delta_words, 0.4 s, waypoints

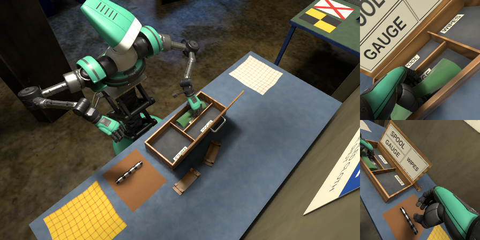R -287 983 588, 9 100 -3, 94 -10 -34, 17, tips 15 31 125, 21 63 125, 4 62 126, -13 63 121, -28 65 110. L 100 1218 900, -6 100 7, -65 -9 76, 34, tips 14 -23 124, 21 -73 126, 4 -70 124, -12 -75 121, -28 -76 110. Base. Camera 2069, 2 82 57, 100 -2 0

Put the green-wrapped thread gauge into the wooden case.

R right 2 down 1 near 2 tipaway 0 close 1t500500500i500500500m500500500r500500500l500500500 L right 5 up 4 near 4 tipaway 0 open 16t502505501i500500500m499478502r500501500l500499500
